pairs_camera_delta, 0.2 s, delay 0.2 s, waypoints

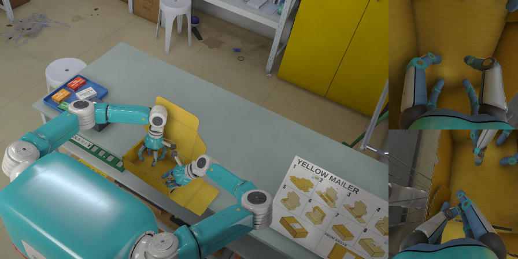R -115 203 1476, -77 33 55, 64 34 69, 0, tips 0 19 113, 18 0 131, 0 23 131, -18 0 129. L -181 122 1571, -19 81 55, 31 58 -75, 58, tips 0 36 123, 37 0 123, 0 -35 123, -36 0 123. Base. Camera 2072, 9 -67 -73

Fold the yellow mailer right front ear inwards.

R: position x=+31 y=-5 z=-5 rotation rx=-0.3 ry=+5.5 rz=+0.6 thumb thumb_x=+0 thumb_y=+4 thumb_z=-4 index index_x=+0 index_y=+0 index_z=+0 middle middle_x=+0 middle_y=-3 middle_z=+0 ring ring_x=-2 ring_y=+0 ring_z=+1 | L: position x=-6 y=+12 z=+15 rotation rx=-1.1 ry=-0.7 rz=+1.1 grip=+31 thumb thumb_x=+0 thumb_y=+0 thumb_z=+0 index index_x=+22 index_y=+0 index_z=+2 middle middle_x=+0 middle_y=-31 middle_z=+0 ring ring_x=+1 ring_y=+0 ring_z=+0 | base forward=+0 left=+0 turn_left=+0.0
